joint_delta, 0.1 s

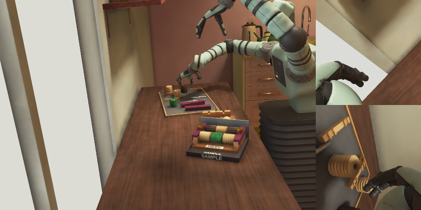R joints 82 71 -75 103 76 -106 83, 577 -368 88, -9 -59 -80, 99 -12 -1, 55, tips 13 5 105, 20 73 106, 6 73 105. L joints 131 87 -70 85 142 -125 74, 472 337 464, 0 0 -100, -100 0 0, 81, tips 13 10 103, 18 -89 104, 3 -90 105. Torso joints 208. Base. Camera 598 1672 625, 8 -95 -31, -100 -5 -8

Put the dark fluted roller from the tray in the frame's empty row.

R487506493451442524439501t500500500i500500500m500500500 B500500500
